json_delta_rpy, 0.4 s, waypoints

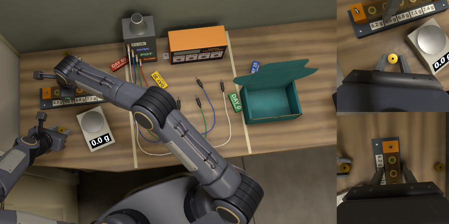R 596 210 874, 15 32 -94, 97 -22 8, 56. L 462 261 857, 39 -29 -87, -58 -81 1, 36. Base. Camera 109 -14 1965, 26 -9 -96, -32 -95 0

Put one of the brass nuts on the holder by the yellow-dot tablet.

{"right": {"position": {"x": 0.4, "y": -0.8, "z": 3.4}}, "left": {"position": {"x": -0.2, "y": 0.4, "z": 0.1}, "grip": 0.20}, "base": {"forward": -0.1, "left": 0.0, "turn_left": 0.0}}
